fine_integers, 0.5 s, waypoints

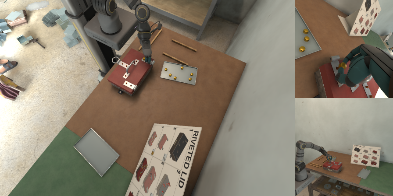R 446 -158 91, 2 -2 -100, 57 -82 2, 5, tips 15 26 90, 15 50 91, 6 37 55. Base. Camera 677 -536 702, -19 29 -94, 86 52 -1
44631,-15841,9105,29765,9351,165,451,1473,2623,9046,1525,4991,9148,574,3678,5525,0,0,0

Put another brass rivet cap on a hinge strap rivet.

44795,-15723,8168,29739,9463,100,332,1464,2679,9050,1511,4892,9144,576,3675,5854,33,6,0
